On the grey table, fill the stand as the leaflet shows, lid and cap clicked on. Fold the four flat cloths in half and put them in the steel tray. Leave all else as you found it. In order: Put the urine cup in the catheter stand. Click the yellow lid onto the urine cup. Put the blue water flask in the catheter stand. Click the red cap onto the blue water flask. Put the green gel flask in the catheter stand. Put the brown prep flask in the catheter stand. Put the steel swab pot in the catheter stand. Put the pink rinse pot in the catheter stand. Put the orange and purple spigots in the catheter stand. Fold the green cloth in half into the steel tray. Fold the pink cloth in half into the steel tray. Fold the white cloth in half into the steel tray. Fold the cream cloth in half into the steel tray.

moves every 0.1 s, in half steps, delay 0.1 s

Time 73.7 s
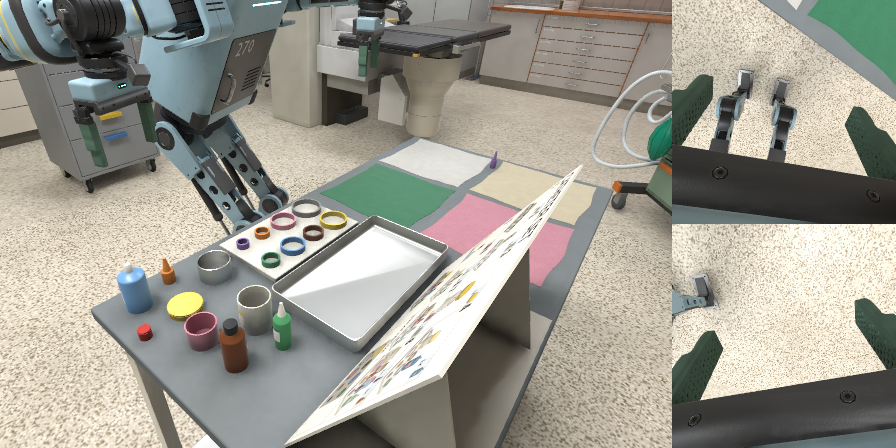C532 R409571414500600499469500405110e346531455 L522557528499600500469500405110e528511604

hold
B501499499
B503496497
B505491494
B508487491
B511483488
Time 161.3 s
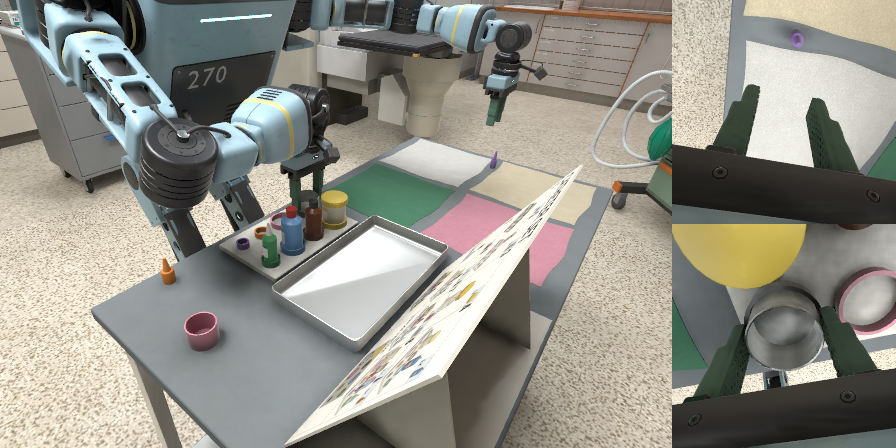C532 R486610442500600500438500421057e447557376 L611587521500600500437500422040e547524564

hold
R500502500500500500513
hold
hold
hold
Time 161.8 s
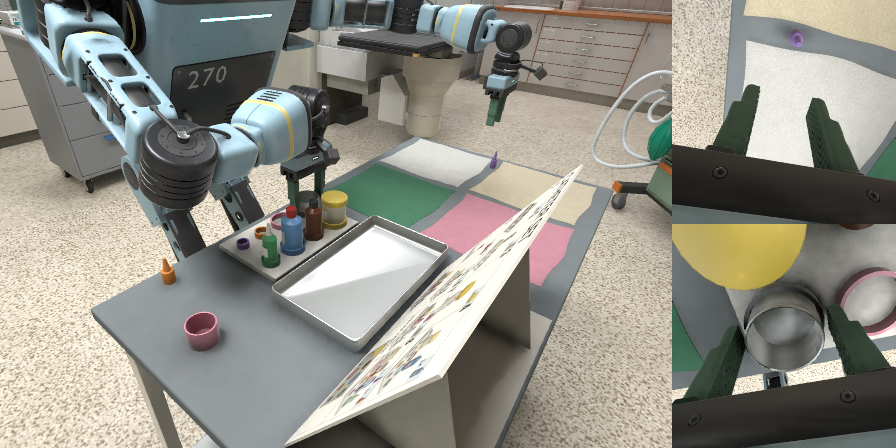C532 R486610442500600500438500421070e446557376 L611587521500600500437500422040e547524564

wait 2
R500486500
R499472498
R497458497e508476491
R491452489
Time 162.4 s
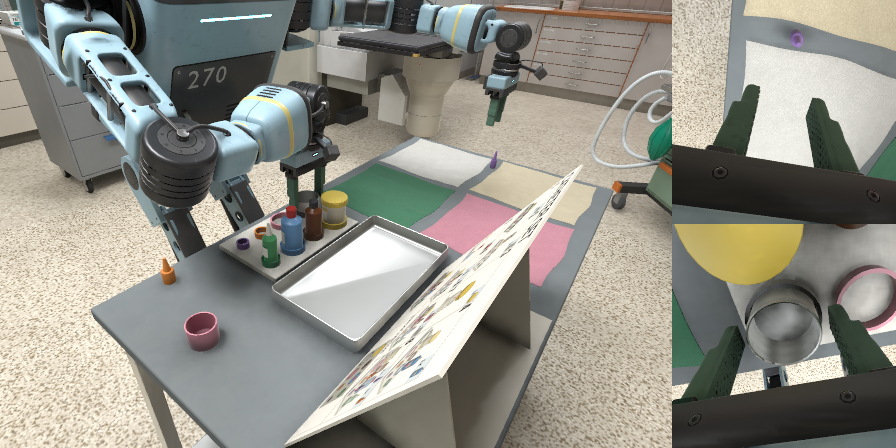C532 R486607442500600500438500422070e447556376 L611587521500600500437500422040e547524564

R475458467
R457472442
R447486430
R444496427500500500497
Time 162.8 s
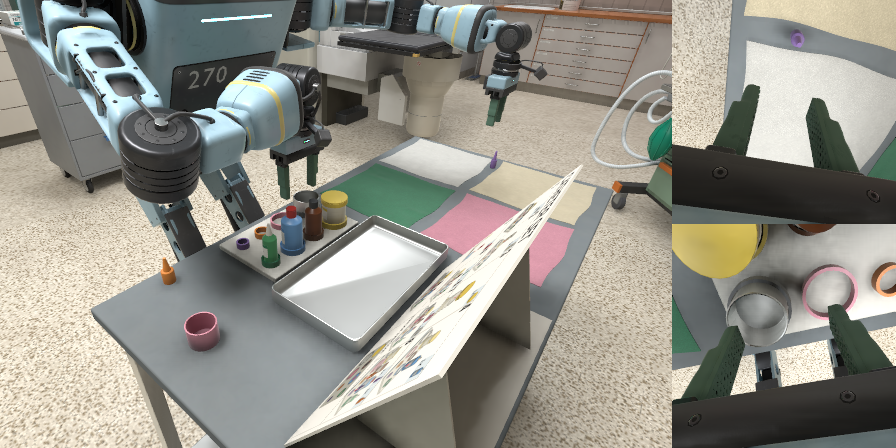C532 R481599435500600500438500422070e442551369 L611587521500600500437500422040e547524564

R444502427e415482446
R444502424e409476448
R444500427
R443500425
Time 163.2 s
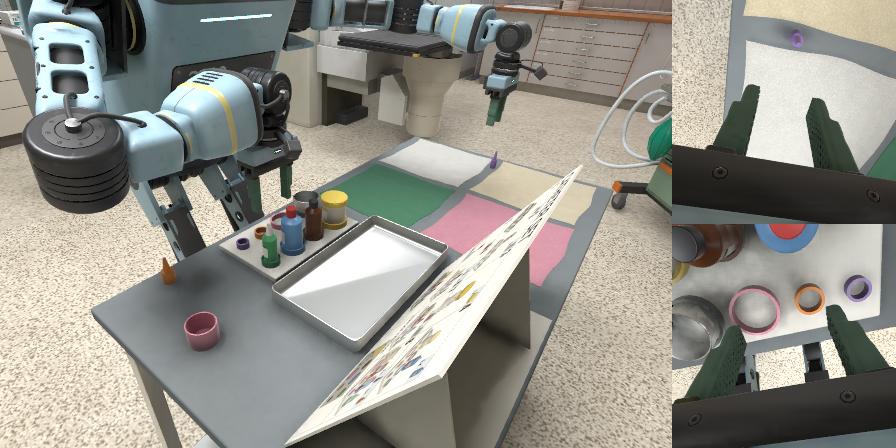C532 R469598419500600500438500422067e424547356 L611587521500600500437500422040e547524564

R443500425
R444502427498500501496
R446502426
R448500426500500500500e399462491
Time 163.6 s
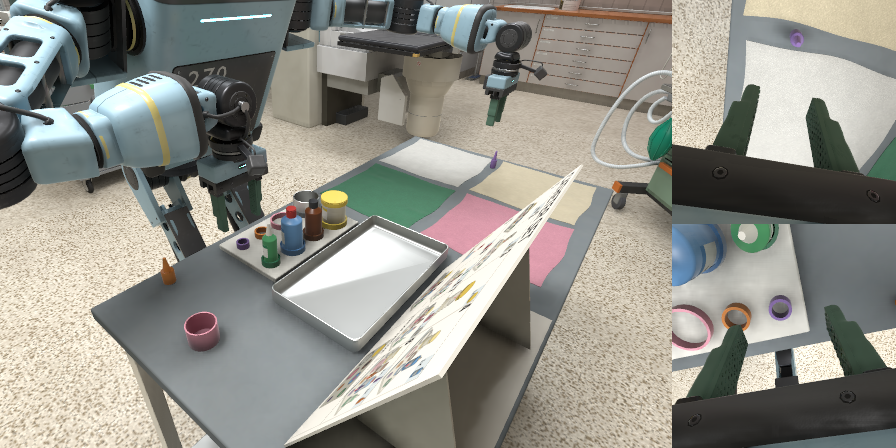C532 R457598402500600500438500422063e401542349 L611587521500600500437500422040e547524564

R459500420e407460497
R473500415e424466503
R491502408
R508504410
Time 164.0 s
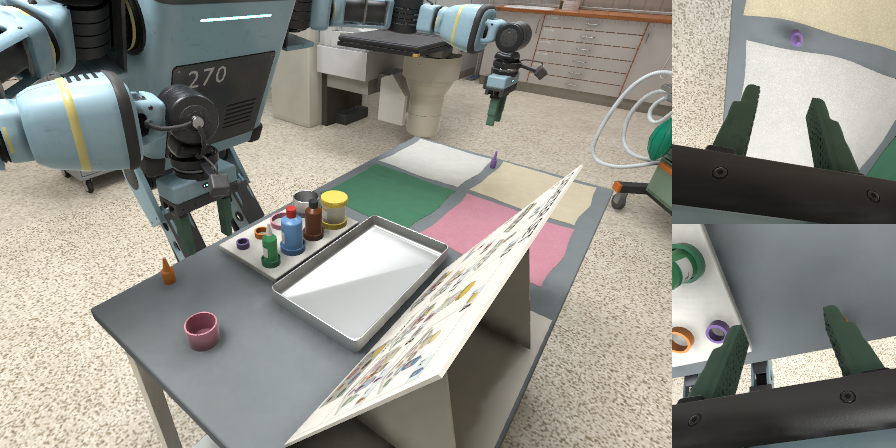C532 R448599385500600500438500422063e381535348 L611587521500600500437500422040e547523564

R516504411
R519504411500500500500
R519506414
R517514421
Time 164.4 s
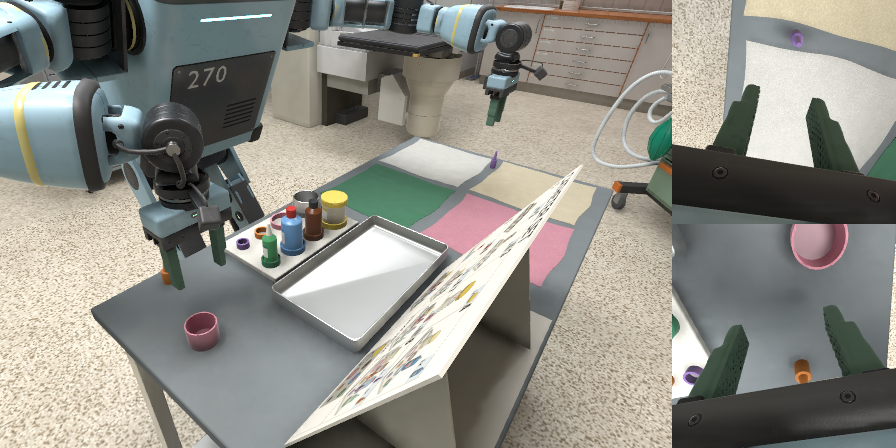C532 R451600365500600500438500421063e376532348 L611587521500600500437500422040e547524564

R512530440500500500500
R508544462
R504548483
R502544496
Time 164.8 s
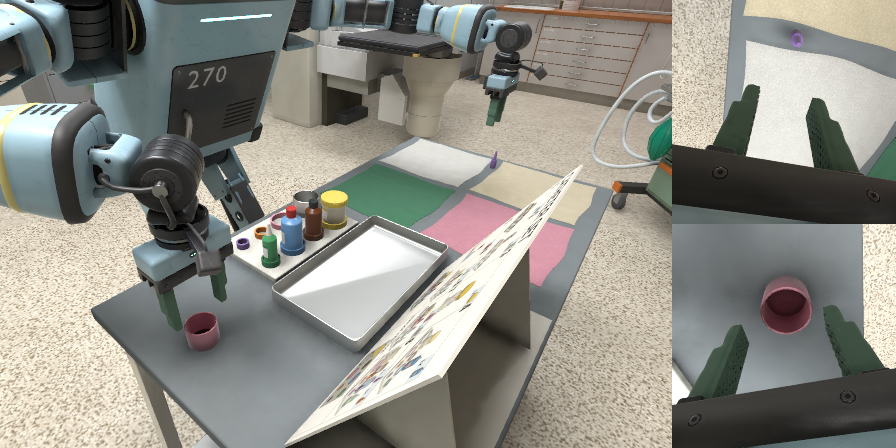C532 R454606351500600500438500421063e378534348 L611587521500600500437500422040e547524564

R501534502
R500524500e504502499
R500512500
hold
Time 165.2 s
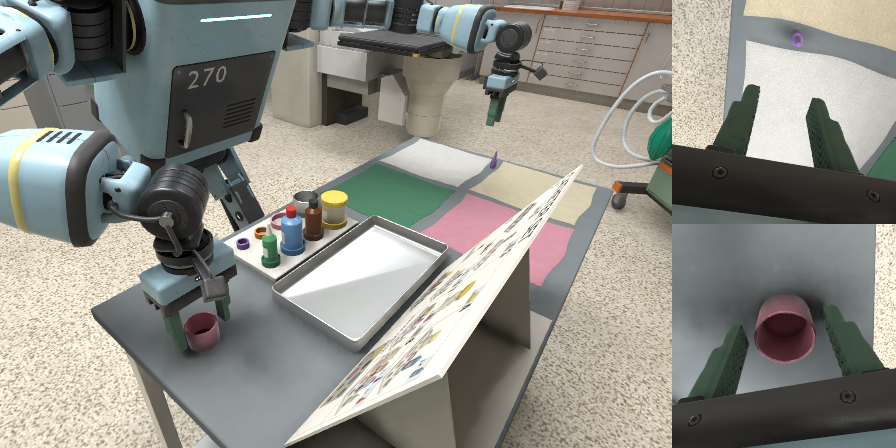C532 R454614351500600500438500421063e380537349 L611587521500600500437500422040e547524564

hold
hold
R500500500500502500497
hold
R500500500500500500497
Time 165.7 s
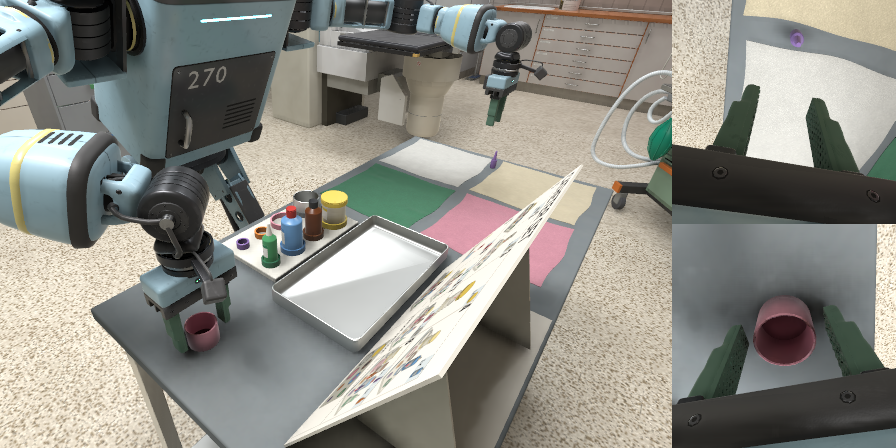C532 R454614351500600500438500422061e380536348 L611587521500600500437500422040e547524564

hold
R500500500500500500497
hold
R500500500500500500497
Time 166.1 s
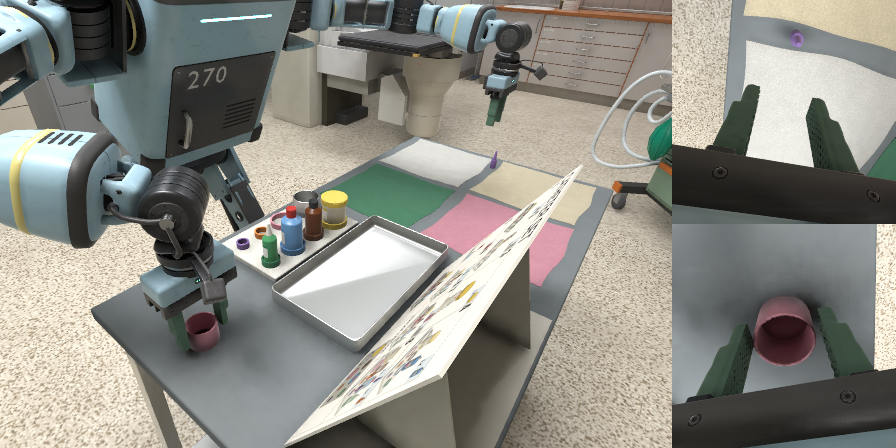C532 R454614351500600500438500422055e380536348 L611587521500600500437500422040e547524564

hold
R500500500500500500497
hold
R500500500500500500497
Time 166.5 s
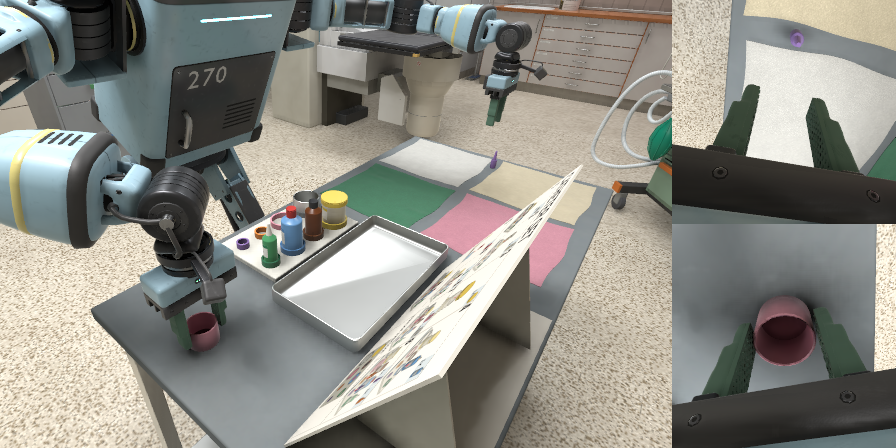C532 R454614351500600500438500422049e380536348 L611587521500600500437500422040e547524564

hold
R500500500500500500497
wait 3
R500488500
R501474502
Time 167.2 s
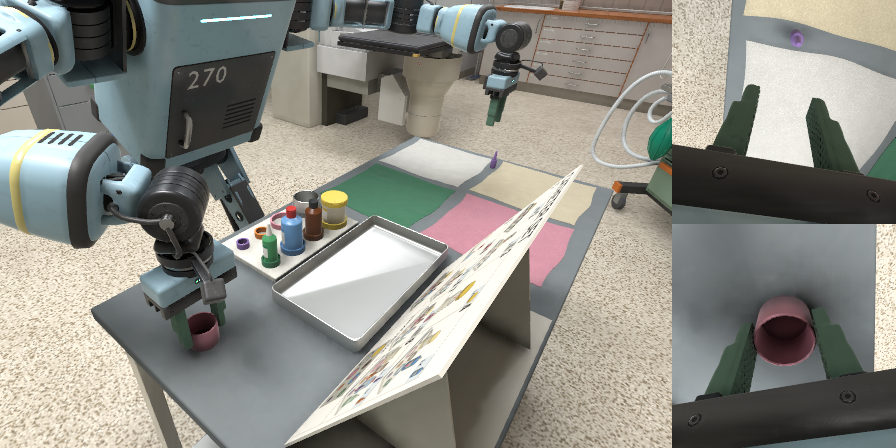C532 R454614351500600500438500422046e380536348 L611587521500600500437500422040e547524564

R500460503
R496452511
R493458535
R489470561
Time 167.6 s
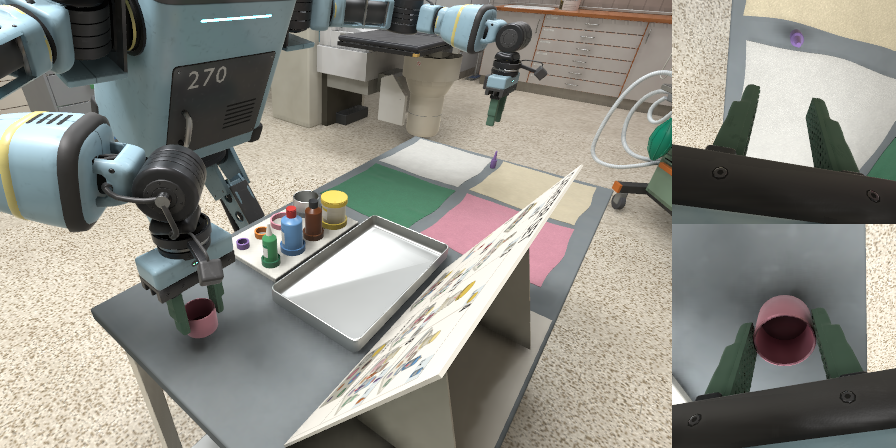C532 R454606352500600500438500422046e378534348 L611587521500600500437500422040e547524564

R486484577
R484494584
R484500584
R486502582
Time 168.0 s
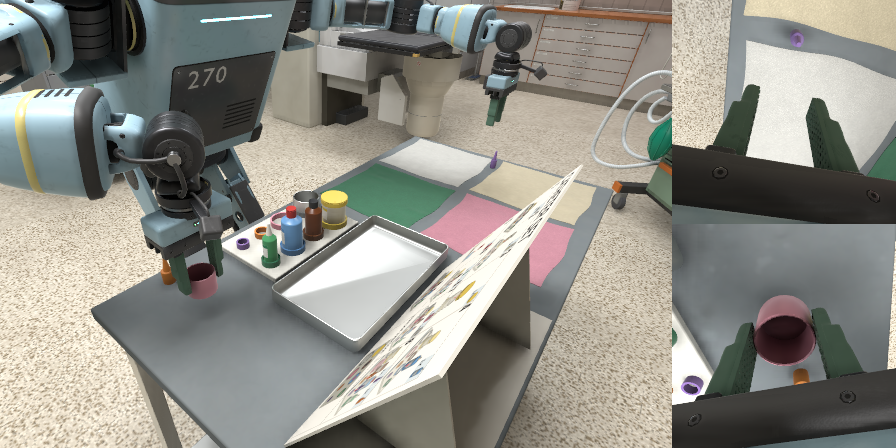C532 R451602367500600500438500422046e377534348 L611587521500600500437500422040e547524564

R488502583e522510498
R494502583e533512496
R507500580500500500500
R524500579
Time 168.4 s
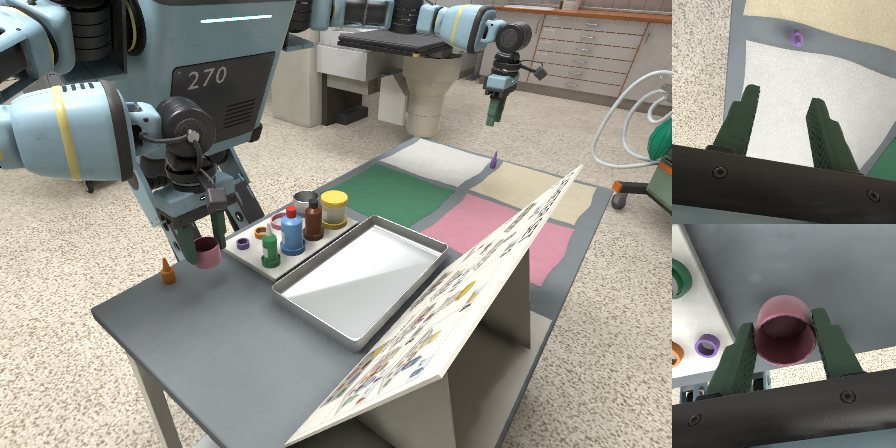C532 R448602386500600500438500422046e381536348 L611587521500600500437500422040e547524564

R539500574
R548500570
R552500566
R554500567
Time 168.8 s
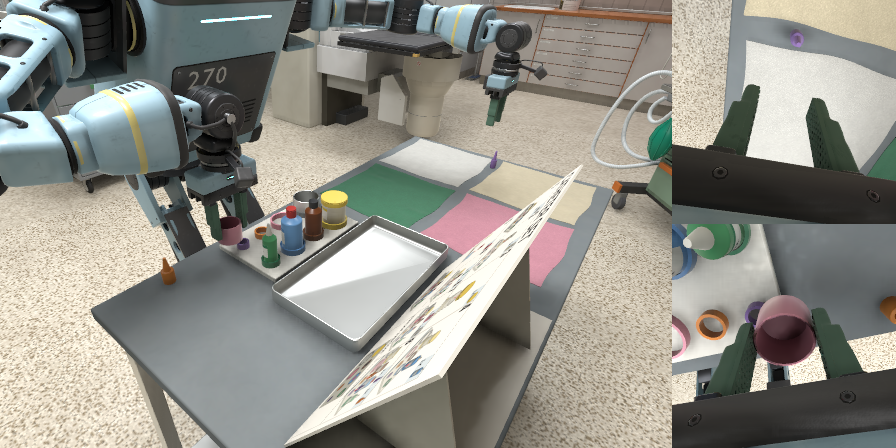C532 R455602402500600500438500422046e399544349 L611587521500600500437500422040e547524564

R552500569e597522528
R551500567
R547500560
R541502552
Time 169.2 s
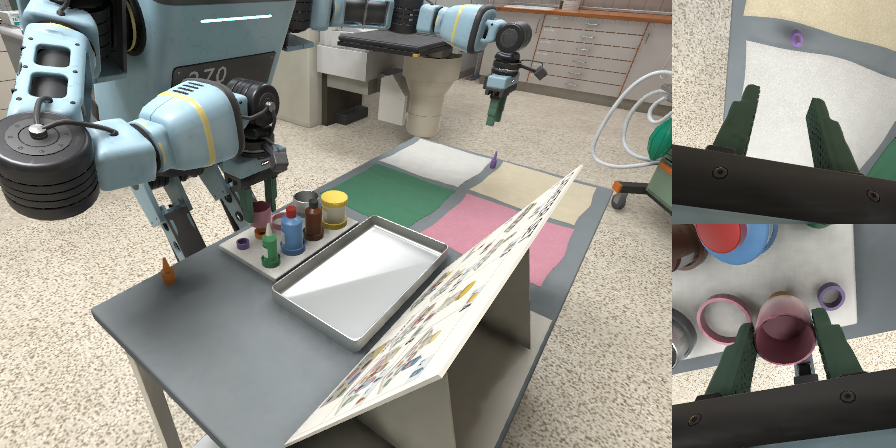C532 R467602417500600500438500422046e420549356 L611587521500600500437500422040e547524564

R533504543
R527508532
R515516518
R505518506
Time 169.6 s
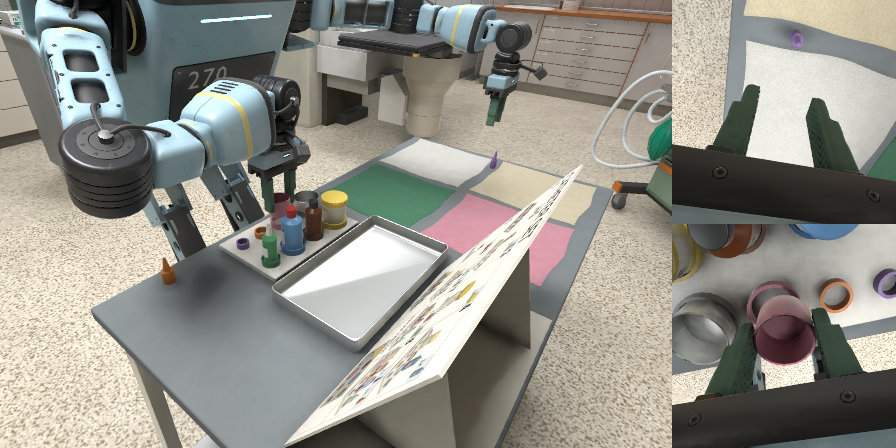C532 R474603427500600500438500422046e432553362 L611587521500600500437500422040e547524564

R500512500
hold
hold
hold
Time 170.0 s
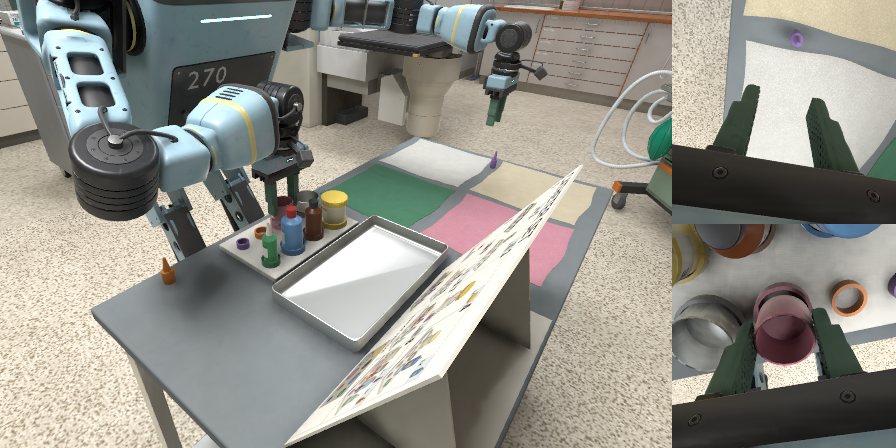C532 R475605428500600500438500422046e432554363 L611587521500600500437500422040e547524564

R501502502
hold
R500506503
R498508501
R500510500
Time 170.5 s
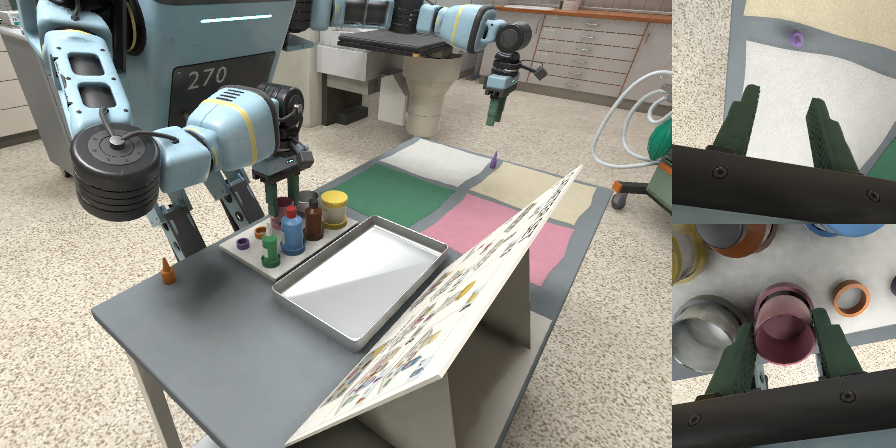C532 R475606428500600501438500422046e432555364 L611587521500600500437500422040e547524564

R502510499
R500510500
R500512500
R500510500
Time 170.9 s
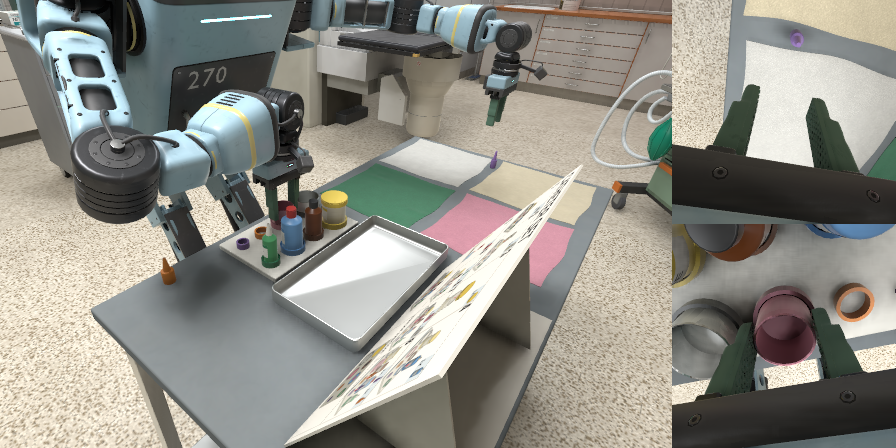C532 R475609428500600501438500422046e432556364 L611587521500600500437500422040e547524564

R500508500
hold
hold
hold
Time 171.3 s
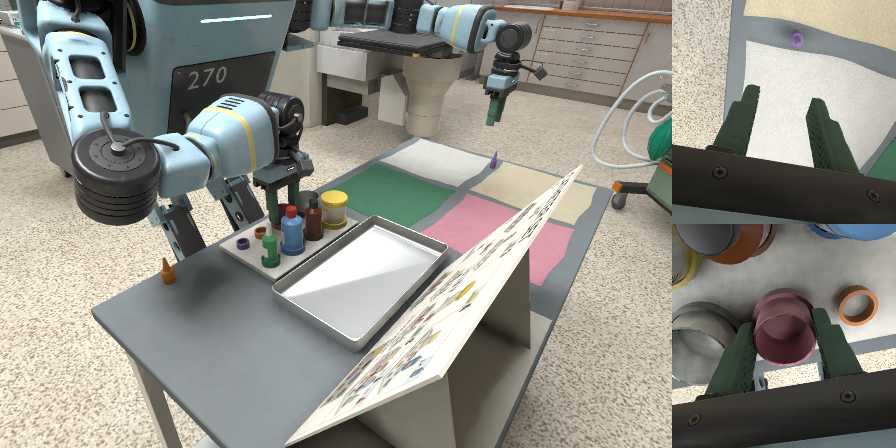C532 R475610428500600501438500422046e431556364 L611587521500600500437500422040e547524564

R500500500500500500509
hold
R499502498
hold
hold
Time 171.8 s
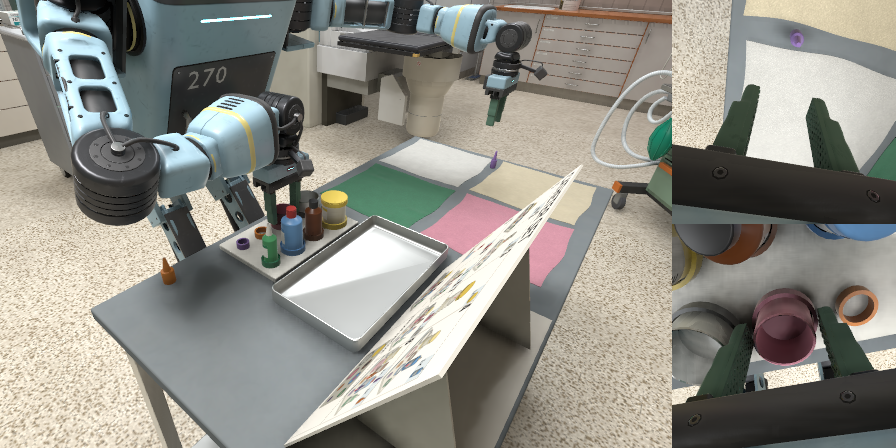C532 R475610428500600500438500422055e431556364 L611587521500600500437500422040e547524564

hold
R500486500 L502504499
R500470500e510480497 L502510496
R497454497 L505514493
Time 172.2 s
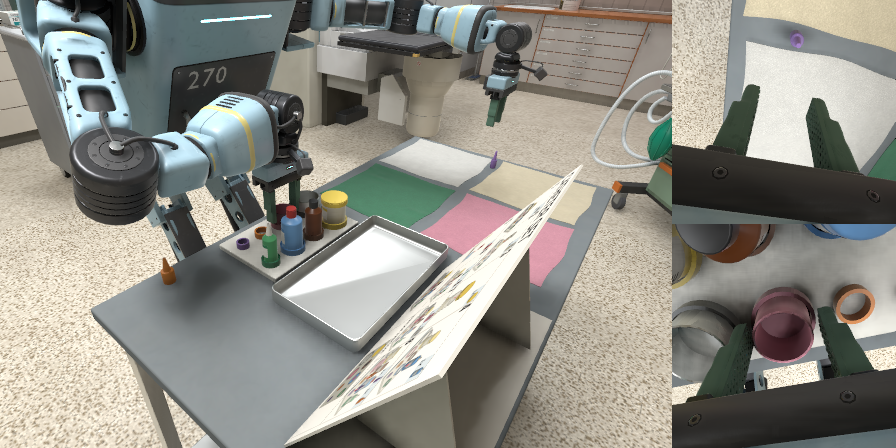C532 R475608428500600501438500422055e431556364 L611588521500600500437500422040e547524564

R491448492 L508518491
R467458470 L508522488
R445476447498500501497 L508524488
R433490436 L507524486
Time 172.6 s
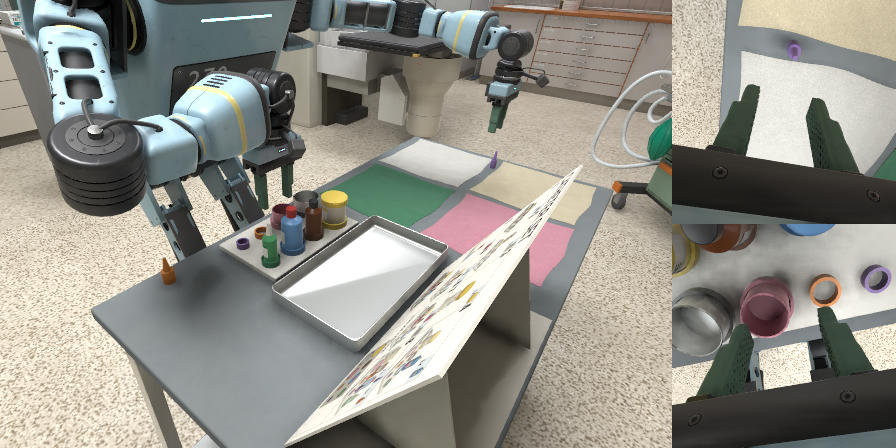C532 R470599424500600501438500422054e430551360 L613592519499600500437500422040e549525561

R429498434500500500497 L507524486
R430500436e391470463 L508524488
R432500434500500500497e390464472 L508524491500500500497
R432500434e385464481 L506526492
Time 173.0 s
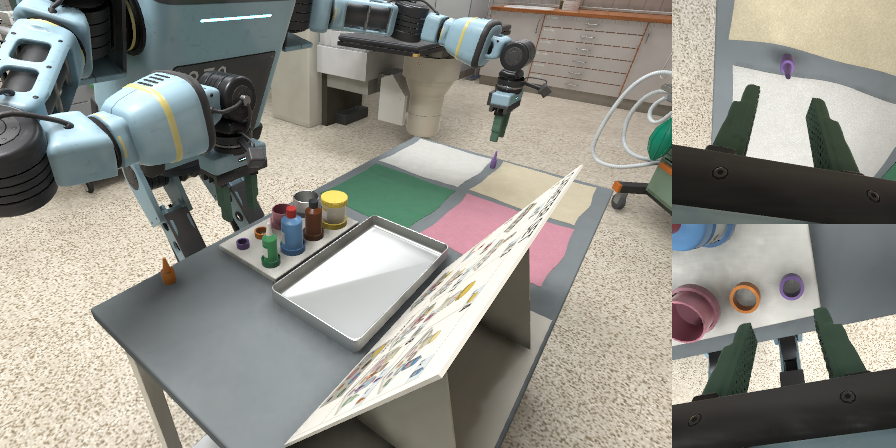C532 R455598409500600501438501422045e408546351 L614597516500600500437500422040e550528557

R436502439500500503497e391466492 L504528492
R462502461 L505526493
L505526496
L503520497
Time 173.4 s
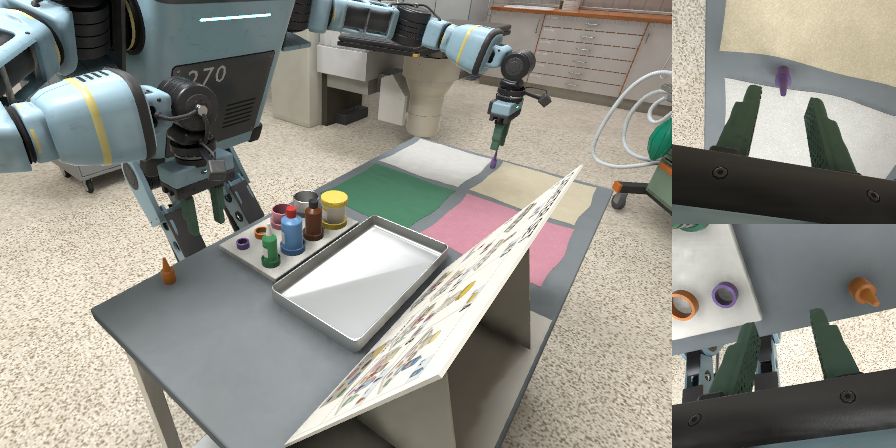C532 R445598398500600500438500422043e387539348 L615603514499600500437500422037e551530553

R500500500 L502506499
hold
hold
R495500491 L500502500
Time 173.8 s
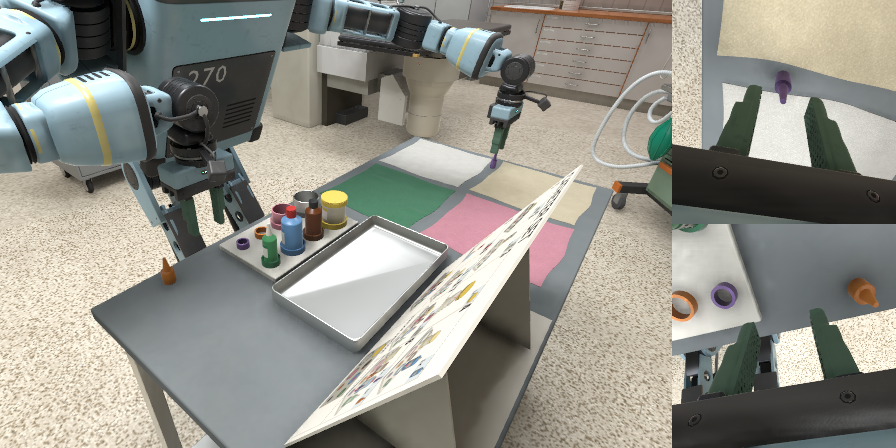C532 R445598398499600500438500422043e386539348 L615605514499600500437500422037e551531552

R486502480 L500506500
R475504467 L500510500
R467506457 L500512500
R464506454 L502514499
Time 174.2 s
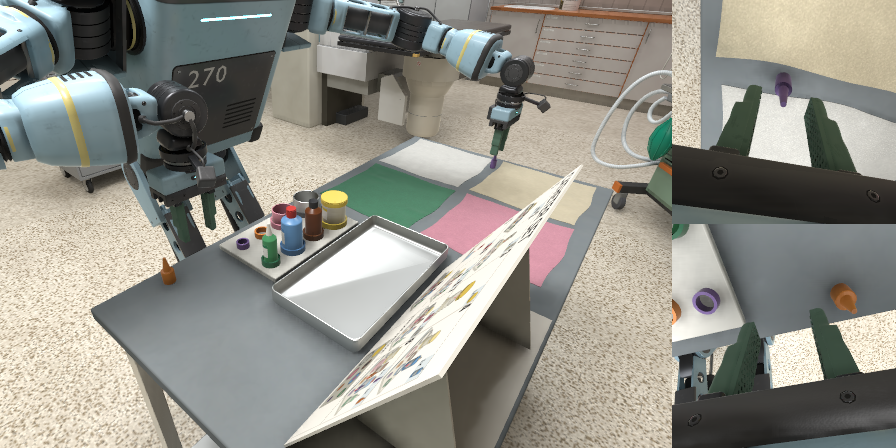C532 R441599393499600500438500422043e380537349 L616606514499600500437500422037e551531552

R464508457 L502516499
R460514468 L500518500
R456522479 L501518502
R468534490 L501516502
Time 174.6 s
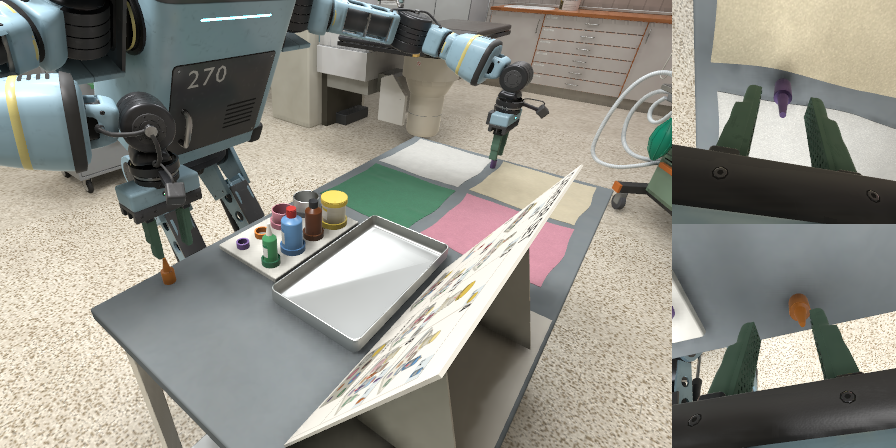C532 R433601385500600500438500422043e366532351 L616610514499600500437500422037e551533551

R483546496 L500516500
R496546498 L502516499
R500538500 L502514499
R501528502 L500510500
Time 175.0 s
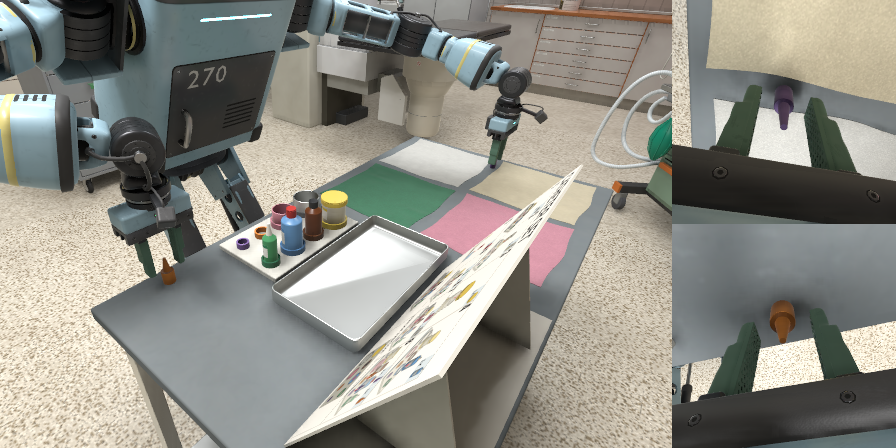C532 R429611384499600500438500422043e362532353 L616613514499600500437500422037e551535549

R500520500 L500506500
R500512500 L500504500
hold
hold
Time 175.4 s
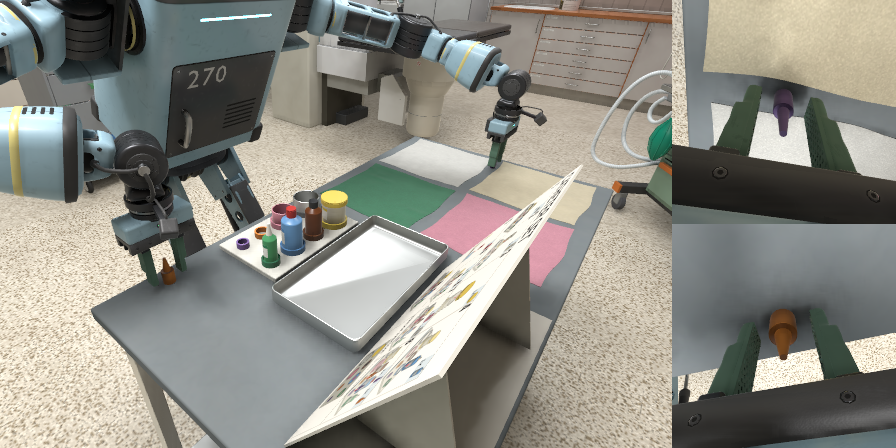C532 R429614384499600500438500422043e363535353 L616615514499600500437500422037e551536549

hold
R500498500500500500496 L500500500500500500496
hold
R502500499500500500496 L500500500500500500496
hold
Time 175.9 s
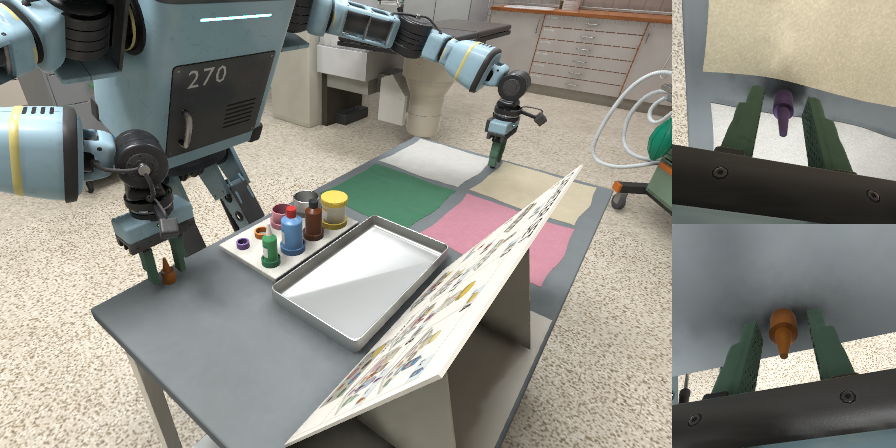C532 R429614384499600500438500422039e363534353 L616615514500600500437500422033e551536549

R500500500500500500496 L500500500500500500496
hold
R500500500500500500496 L500500500500500500496
hold
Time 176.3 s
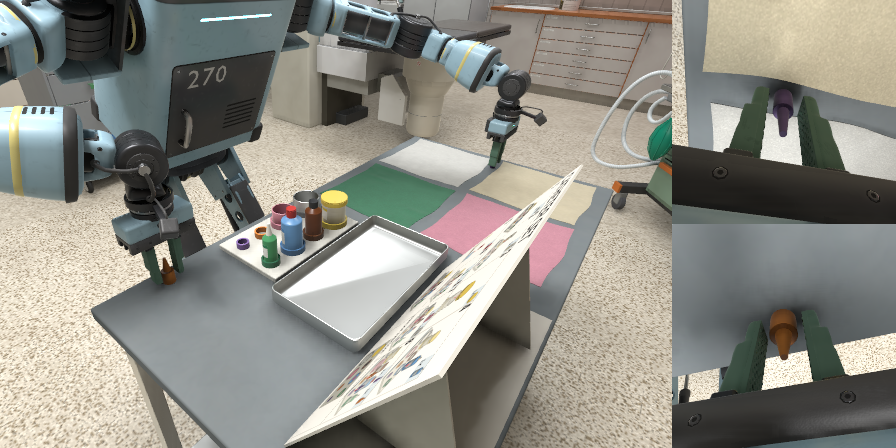C532 R429614384499600500438500422031e363535353 L616615514500600500437500422026e551536549

R500500500500500500496 L500500500500500500496
hold
R500500500500500500496 L500500500500500500496
hold
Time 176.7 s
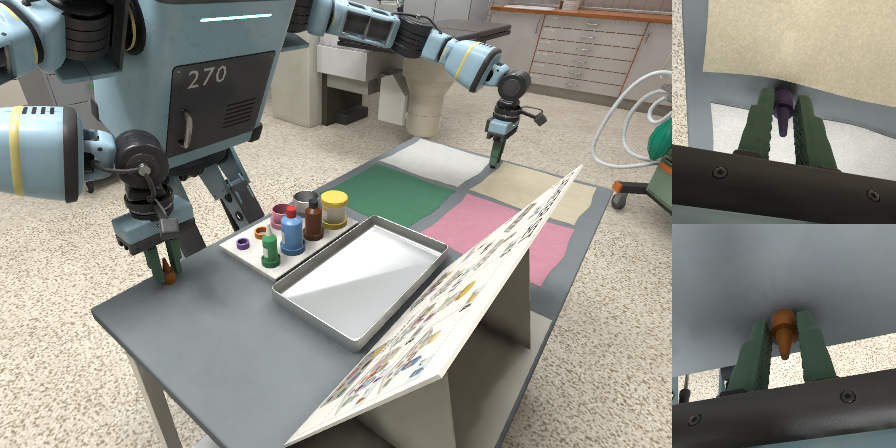C532 R429614384499600500438500422023e363535353 L616615514500600500437500422018e551536549

L500500500500500500496
hold
R500500500500500500496
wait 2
R500488500 L500486500
R503476500 L500472500
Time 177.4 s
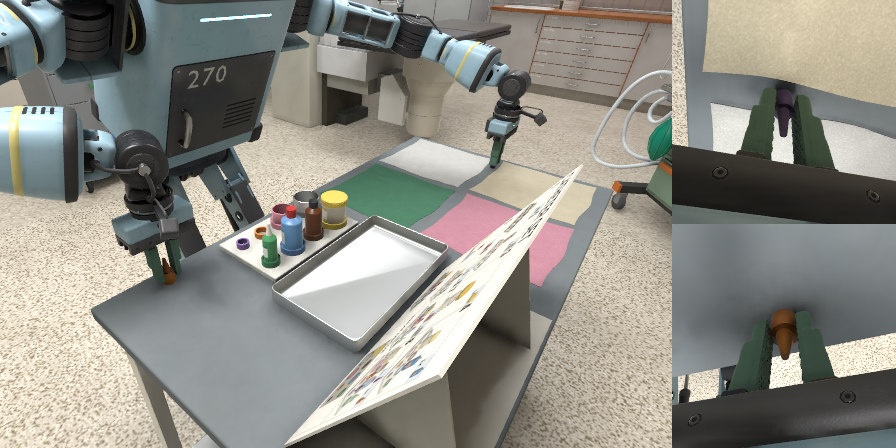C532 R429614384499600500438500422021e363535353 L616614514499600500437500422015e551536549

R507462499 L500456500
R511456501 L497446500
R530464511e532498486 L482436491
R549478521 L465436483e492464538
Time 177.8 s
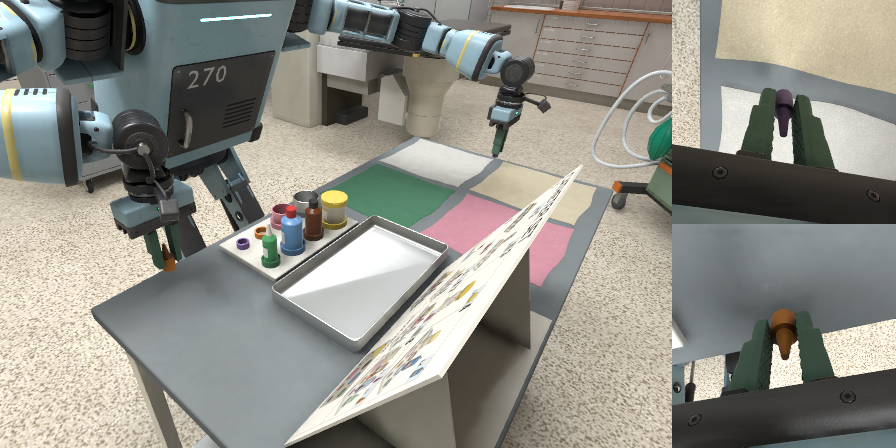C532 R432606384500600500438500422021e363532353 L615604514500600500437500422015e551532552

R558490529 L442458471
R558496532 L424482462
R553500539 L414496460
R551500546 L413496458
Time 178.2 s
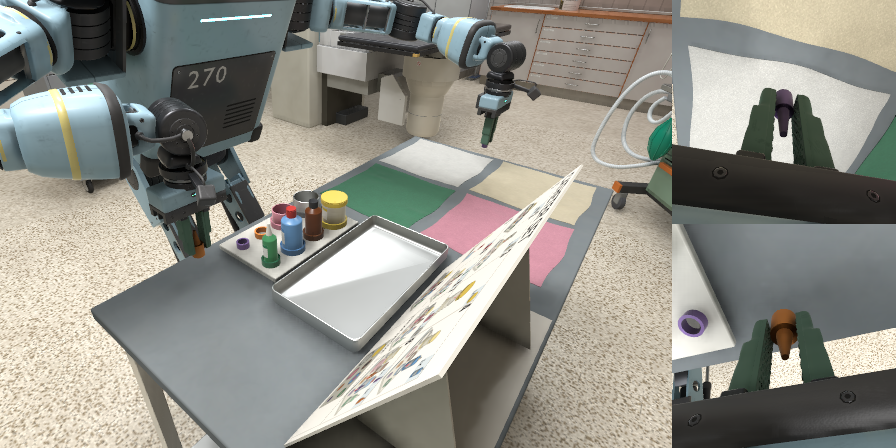C532 R444604391499600500438500422021e378537349 L602596507500600500437500422015e549527560

R547500550 L413498458
R544500552 L413498458500500500500
R544500552 L412498457
R542500551 L414498457e502496499
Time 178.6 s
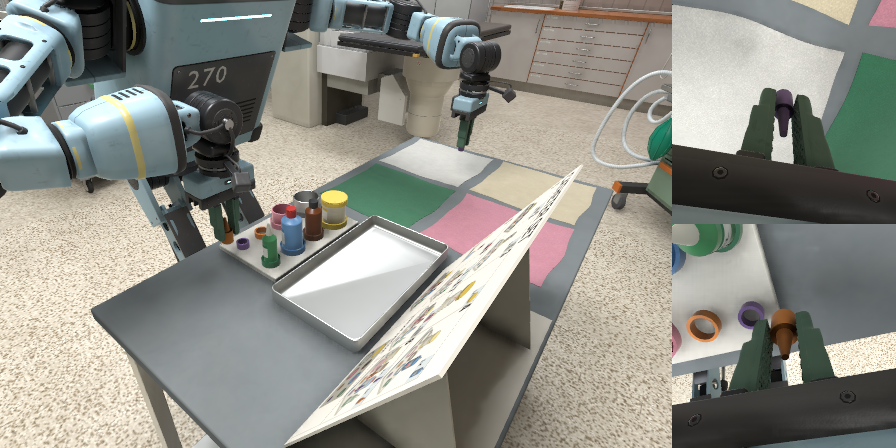C532 R454604402499600500438499422021e395544349 L583596497500600500437500422015e547527565

R541500549e573518515 L414498457e504496492
R540500548500500497500e568514516 L414496457e507500486
R535502541 L416498458
R525504533 L420498460
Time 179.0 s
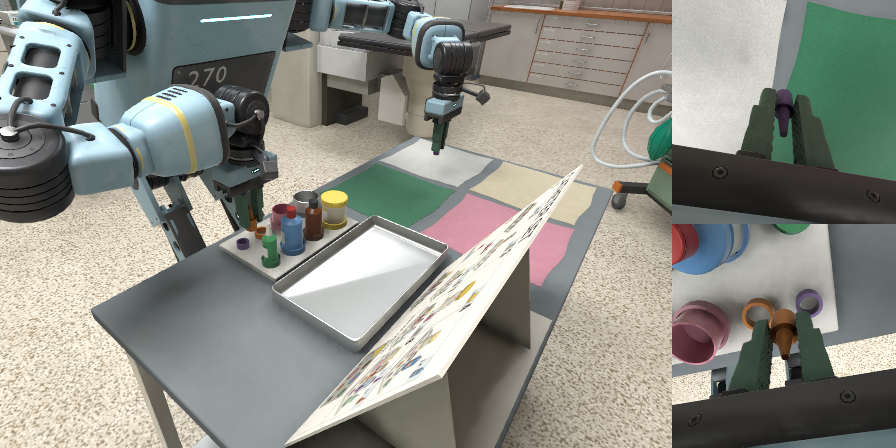C532 R462604413500600500438500422021e411549353 L564595488500600500437500422015e548526563

R517508520 L432496466
R508514509 L443498472
L456500479
R500504500 L470500486
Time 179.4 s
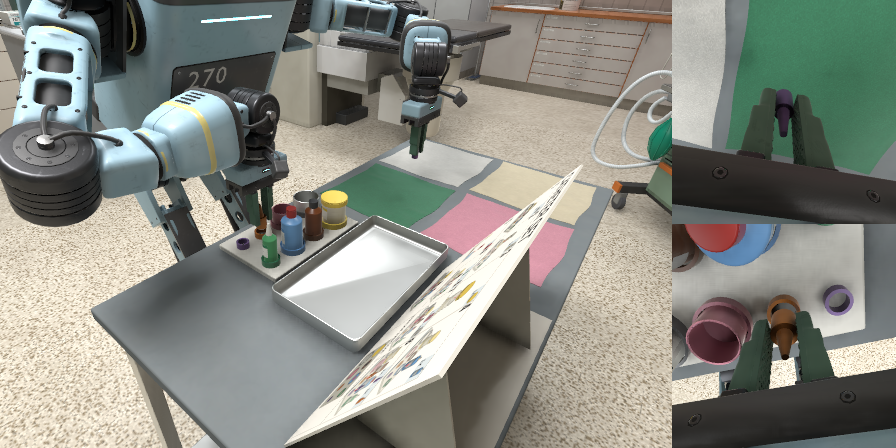C532 R466606417500600500438500422021e418552356 L549594481500600500437500422015e550528558

L485500492
hold
L500500500
hold
hold
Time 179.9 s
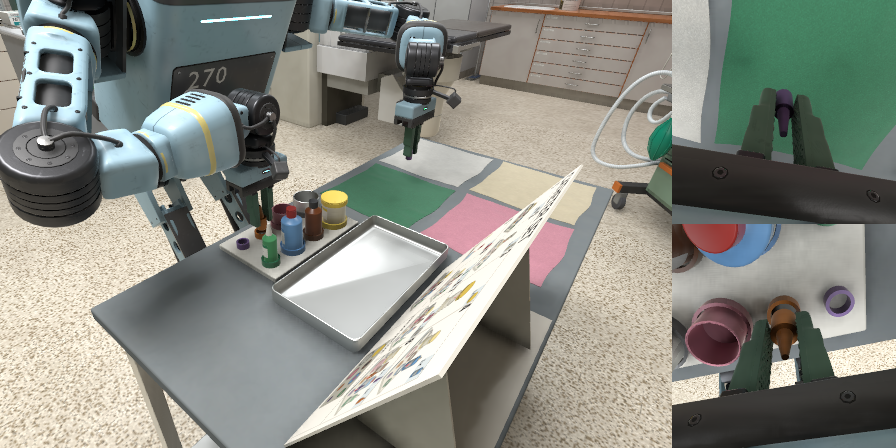C532 R466606417500600500438500422021e417552356 L547594480500600500437500422015e550529556

hold
R500502500
R500506500
R498508501
R501510502
R501512502
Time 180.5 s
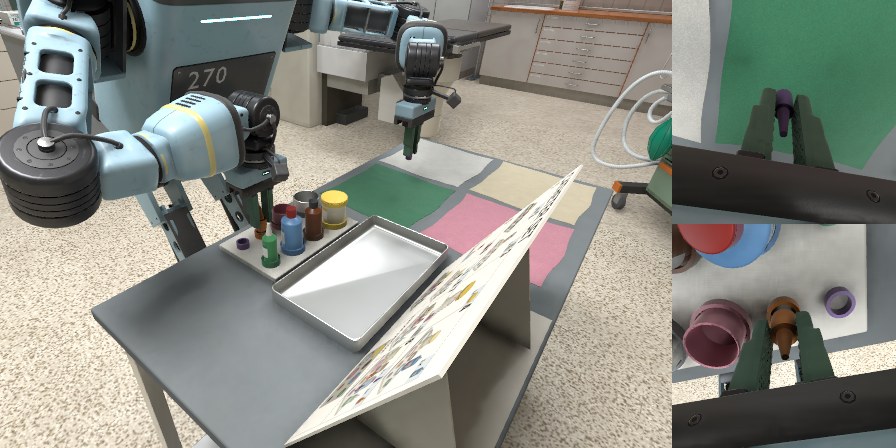C532 R465607417500600500438500422021e417552356 L547594480500600500437500422015e550529556

R500512500
R500510500
R500510500
R500508500
